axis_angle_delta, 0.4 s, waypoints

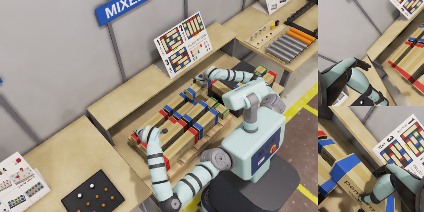R 580 -195 263, 0 0 -100, 100 3 0, 50, tips 13 9 105, 16 72 106, 3 72 105. L 397 399 495, 0 0 -100, -100 0 0, 81, tips 13 10 103, 18 -89 104, 3 -90 105. Base. Camera -234 722 1674, 50 -35 -80, -67 -74 -9

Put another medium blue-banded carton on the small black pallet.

right position: -0.1 -10.2 0.1; rotation: -0.38 0.20 -0.91 0.8; gripper: 3.6; thumb: 0.2 4.2 -1.5; index: 0.0 -2.9 -0.6; middle: 0.1 -1.7 -0.4
left position: 0.0 0.0 0.0; rotation: 0.97 0.22 0.12 0.1
base: 0.0 0.0 0.0
